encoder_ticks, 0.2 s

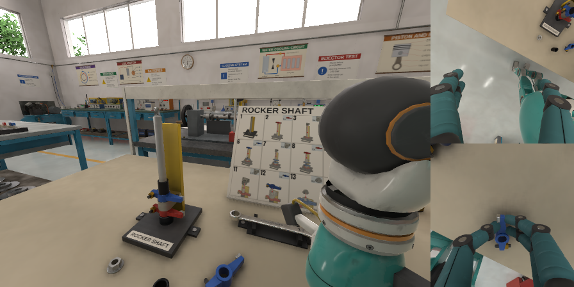R joints 63 45 -66 121 70 -95 148, 319 -110 30, -6 -3 -100, 47 -88 0, 6, tips 0 -11 145, 12 11 146, -12 12 146. L joints 91 115 -54 126 -58 102 -42, 271 381 344, 0 1 -100, 16 -99 -1, 126, tips 0 75 145, 12 -74 147, -12 -74 147. Torso joints 479. Base. Head 5 15. Camera 201 8 283, 96 8 -26, 9 -100 0
2770,2562,1291,3430,2846,972,3733,6,0,-11,145,12,11,146,-12,12,146,3078,3354,1431,3482,1385,3204,1570,126,0,75,145,12,-74,147,-12,-74,147,479,0,0,2048,2104,2217

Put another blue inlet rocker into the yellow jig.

2785,2567,1301,3440,2869,961,3740,0,0,10,134,12,-5,139,-12,-7,138,3078,3354,1431,3482,1385,3204,1570,126,0,75,145,12,-74,147,-12,-74,147,479,0,0,2048,2103,2217
